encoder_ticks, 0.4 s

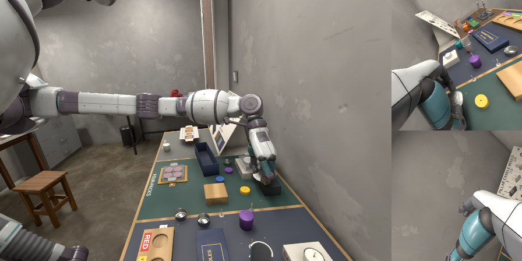R joints 97 57 -31 132 -147 89 -30, 712 -262 559, 85 52 -5, 50 -84 -21, 119, tips 21 -14 152, 30 130 154, 6 130 155. L joints 107 8 -75 45 107 -71 -63, 900 -108 60, 0 -3 -100, 5 100 -3, 19, tips 24 -31 133, 25 -86 135, 8 -54 88. Torso joints 419. Camera 609 -574 438, 16 93 -34, 98 -20 -8
3153,2694,1691,3549,377,3059,1707,119,21,-14,152,30,130,154,6,130,155,3266,2136,1192,2558,3260,1242,1329,19,24,-31,133,25,-86,135,8,-54,88,419

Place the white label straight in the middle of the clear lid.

3154,2693,1691,3550,376,3061,1708,119,21,-14,152,30,130,154,6,130,155,3275,2155,1192,2595,3261,1238,1354,21,24,-29,133,25,-87,135,8,-54,91,419
